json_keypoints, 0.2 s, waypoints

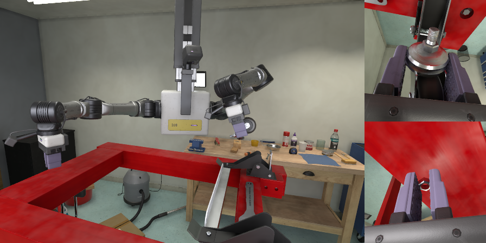R 655 -478 1323, 1 0 -100, -71 -70 -1, 14. L 606 174 1429, 13 33 -93, -94 35 0, 44. Base. Camera 1315 -82 1607, -98 5 -20, 5 100 3
{"right": {"points": [653.7, -478.1, 1443.2, 667.1, -465.9, 1323.4, 643.0, -489.8, 1323.1]}, "left": {"points": [591.1, 134.1, 1541.2, 576.4, 185.3, 1429.1, 636.0, 163.1, 1429.2]}, "base": [0.0, 0.0, 0.000]}

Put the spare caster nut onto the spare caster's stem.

{"right": {"points": [637.5, -442.6, 1466.8, 650.4, -431.3, 1347.6, 638.3, -447.2, 1346.5]}, "left": {"points": [591.3, 133.7, 1541.8, 581.3, 183.3, 1429.7, 631.6, 164.5, 1429.7]}, "base": [0.0, -0.1, 0.000]}
